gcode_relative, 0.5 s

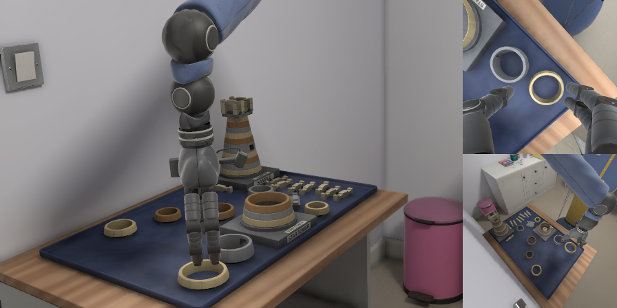R 625 170 80, 0 -1 -100, -61 79 -1, 98, tips 0 -61 177, 15 60 178, -15 59 178. Base. Camera -23 945 515, 58 -77 -27, -81 -58 -7

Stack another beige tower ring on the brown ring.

G91 G1 X-2.3 Y15.5 Z-8.7 A0.4 B0.0 C-0.7 S97.3
